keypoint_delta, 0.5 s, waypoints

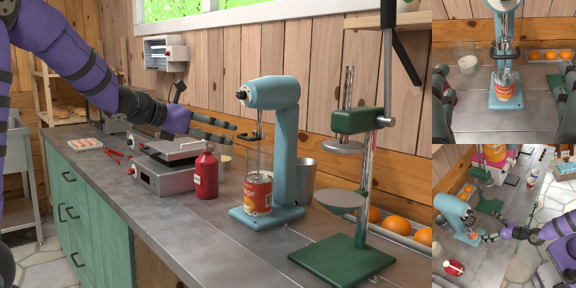R -11 184 901, 78 34 53, 56 0 -83, 126, tips 18 -74 147, 18 74 146, -18 74 147, -18 -74 147. Camera 474, 0 24 97, 100 1 0

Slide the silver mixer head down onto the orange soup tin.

done
